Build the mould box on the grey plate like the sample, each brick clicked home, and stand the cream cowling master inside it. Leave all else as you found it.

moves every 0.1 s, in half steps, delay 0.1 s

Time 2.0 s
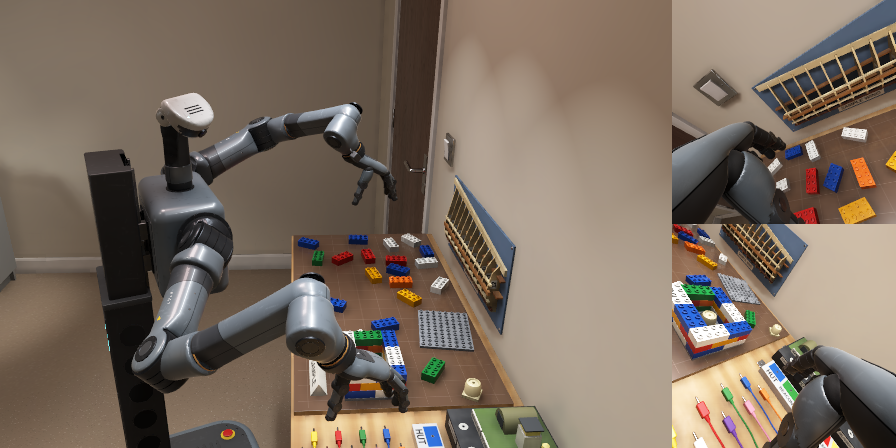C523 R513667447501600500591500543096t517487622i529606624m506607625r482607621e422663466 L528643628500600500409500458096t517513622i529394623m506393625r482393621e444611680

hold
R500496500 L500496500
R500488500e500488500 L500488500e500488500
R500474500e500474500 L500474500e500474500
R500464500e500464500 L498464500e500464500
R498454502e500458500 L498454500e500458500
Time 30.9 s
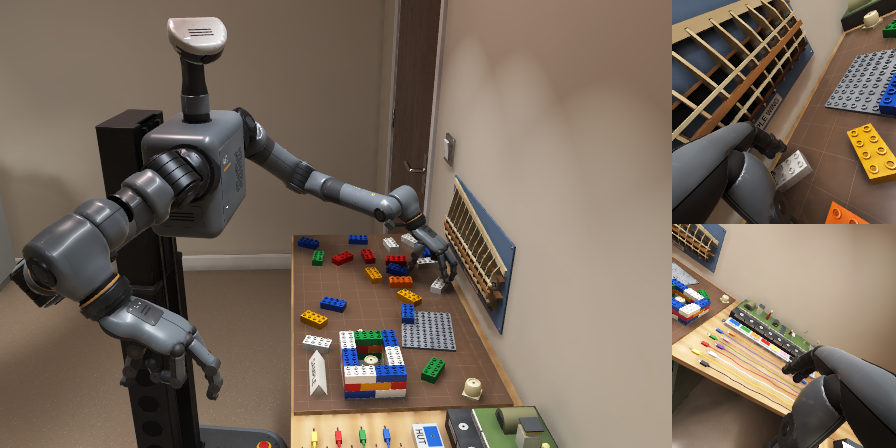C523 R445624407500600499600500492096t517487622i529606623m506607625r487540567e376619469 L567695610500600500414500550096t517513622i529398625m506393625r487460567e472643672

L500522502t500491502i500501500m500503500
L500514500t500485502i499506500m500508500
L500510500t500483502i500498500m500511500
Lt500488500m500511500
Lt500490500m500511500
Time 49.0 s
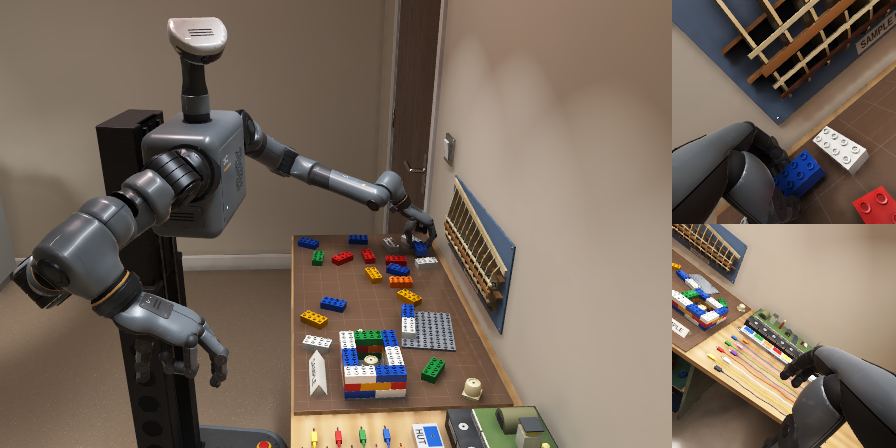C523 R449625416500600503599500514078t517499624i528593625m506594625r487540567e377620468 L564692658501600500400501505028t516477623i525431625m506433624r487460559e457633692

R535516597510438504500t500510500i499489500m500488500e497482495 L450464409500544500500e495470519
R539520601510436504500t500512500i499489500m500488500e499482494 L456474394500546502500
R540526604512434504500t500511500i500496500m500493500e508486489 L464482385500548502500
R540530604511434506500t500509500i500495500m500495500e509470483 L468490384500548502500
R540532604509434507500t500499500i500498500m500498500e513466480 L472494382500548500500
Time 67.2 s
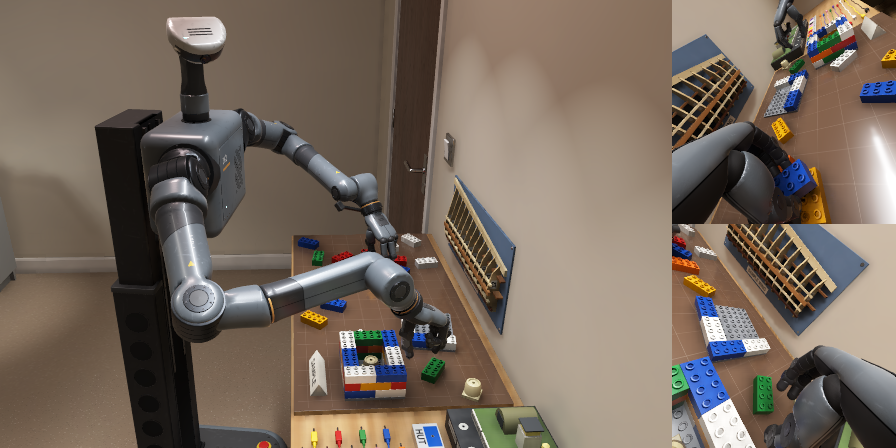C523 R547678502500600500588500547042t516518624i526576625m506576625r487540566e440635466 L534688614499600499435500576028t517476623i525432625m506432624r486457558e458624696

L551500385500464498500
R498502500500500500500 L548500386502466498500
L550500386502466498500
L552502389500464498500
L554504389500464498500
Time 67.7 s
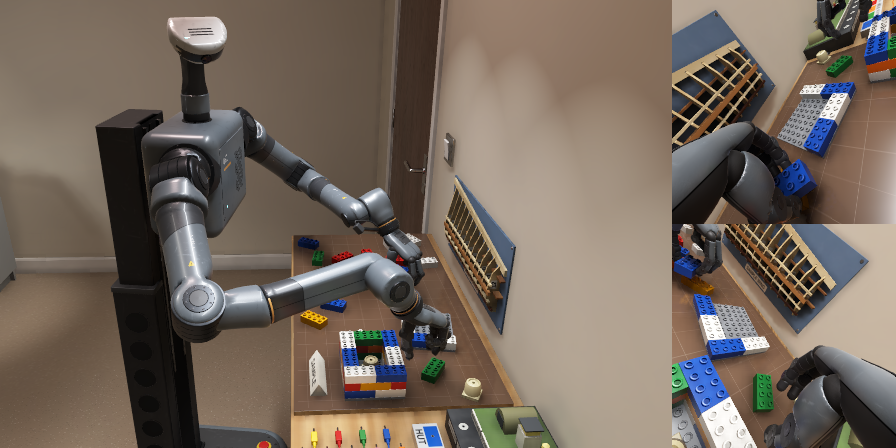C523 R547679502500600500588500547042t516518624i526576625m506576625r487540566e440635466 L548688583500600499414500551028t517476623i525432625m506432624r486457558e474644669

L558504390502464500500
L560504392502466500500
R500500500 L559504396500466498500
L559504406500466498500
L553506421502470498500
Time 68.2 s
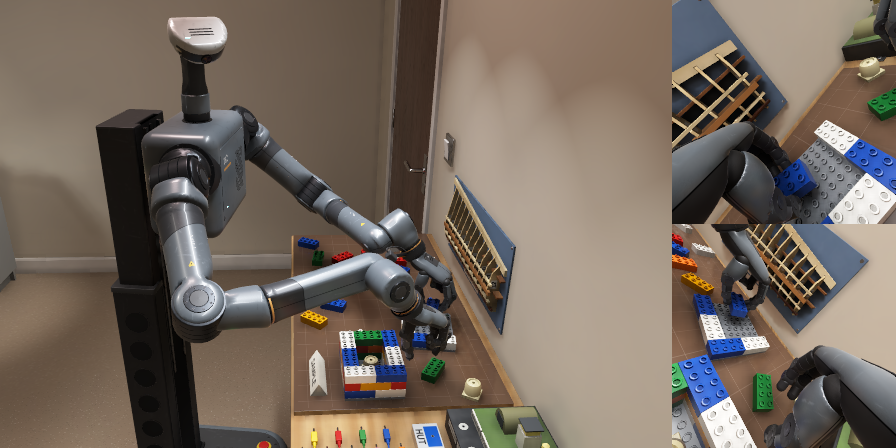C523 R547679502500600500588500547042t516518624i526576625m506576625r487540566e440635466 L563689557499600499403500525028t517476623i525432625m506432624r486457558e485645640

L539504445502478498500
L525504470500486498500
R500498502 L514502490500492500500
hold
Lt499493499i500504500
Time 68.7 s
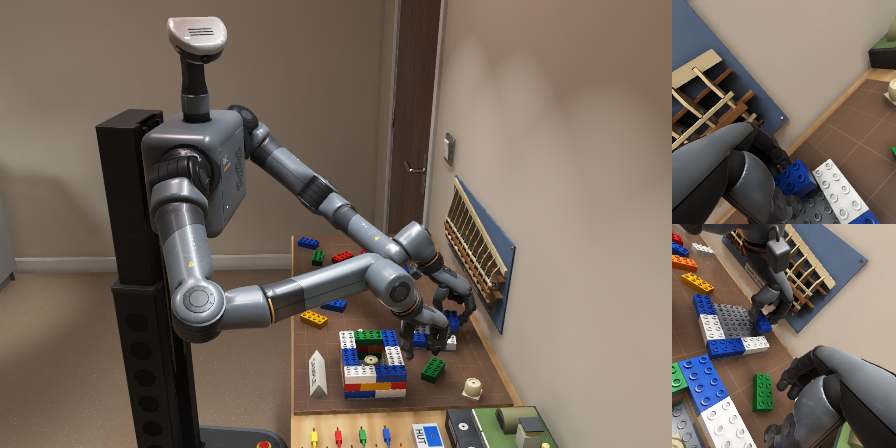C523 R547678502500600500588500547042t516518624i526576625m506576625r487540566e440635466 L571689547500600500400500510028t517476623i525432625m506432624r486457558e489638619

L500502502500500498500
L498502500
hold
hold
L493502503500498500500t502493499
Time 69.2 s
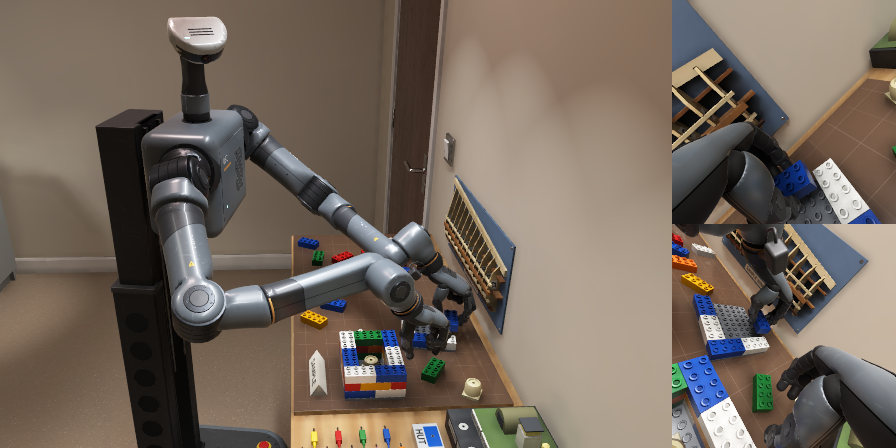C523 R547678502500600500588500547042t516518624i526576625m506576625r487540566e440635466 L571690547500600500400500510028t515476623i525433625m506432624r486457558e488638619

L489506504500496500500
L491512503e501504506
Re501494496 L498516502500498500500
L502520500
L500524500
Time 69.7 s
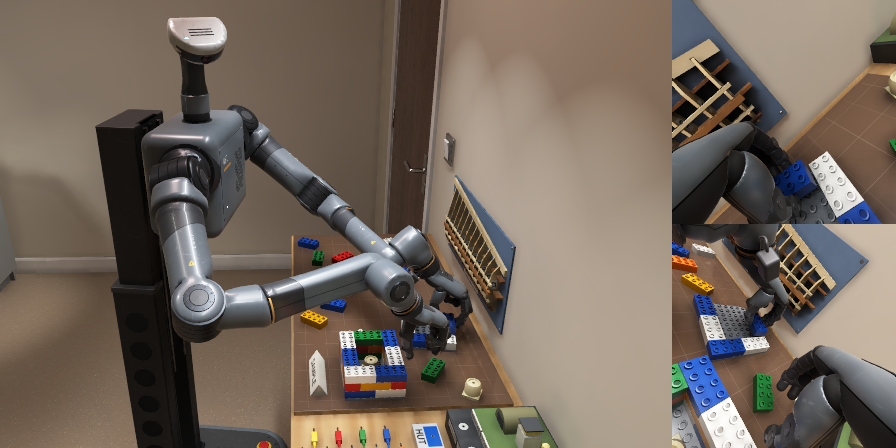C523 R547678502500600500588500547042t516518624i526576625m506576625r487540566e440634465 L570693548501600500400501507028t516476624i525432625m506432624r486457558e488639620

L496520499
L496512497
L497506495
L499504496
L502504498
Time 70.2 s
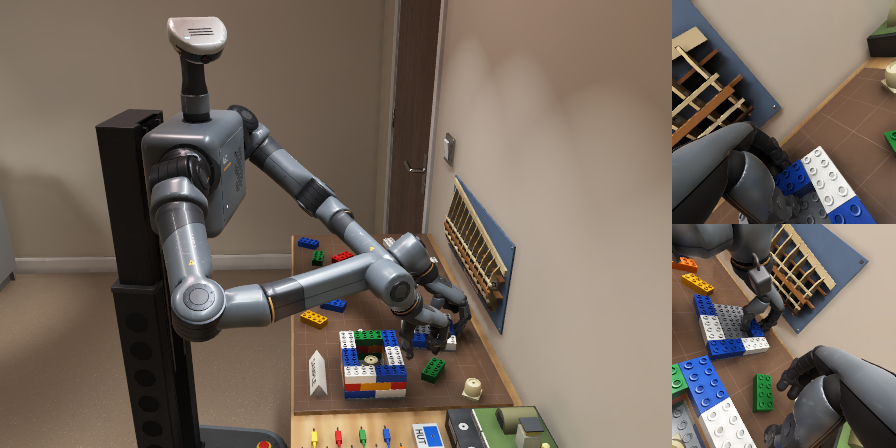C523 R547678502500600500588500547042t516518624i526576625m506576625r487540566e440634465 L569696547501600500400501507028t516476624i525432625m506432624r486457558e487640619

L504504499
L504504499
L504504499t501495499i500502499m500501500
L502504500t500499500i500501500
L498504500t500501500i500499500m500499500
L498502500t500501500i500498500m500498500
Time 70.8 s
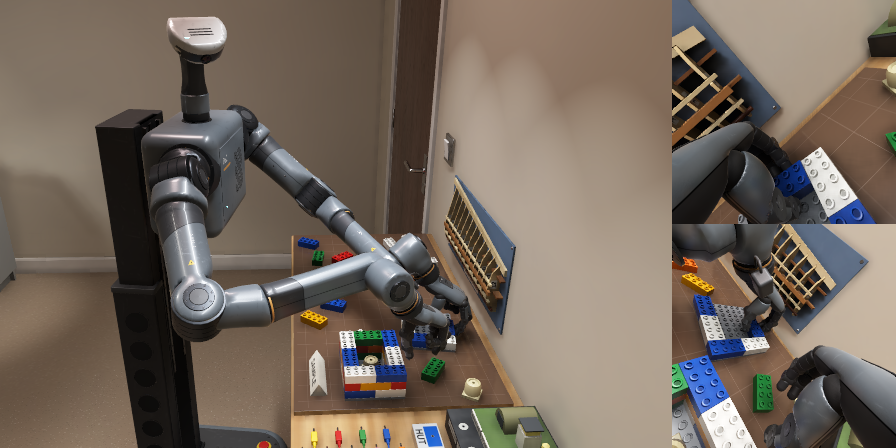C523 R547678502500600500588500547042t516518624i526576625m506576625r487540566e440634465 L570697547500600500400500507028t515477624i525433625m506432624r486457558e487639618

L500496500t500502500i500498500m500497500
L500482502t500503500i500497500m500497500
L500472502t501506500i501492500m500494500r500501502
L500470502t501504500r500501505
L496474501t501502500r500501505
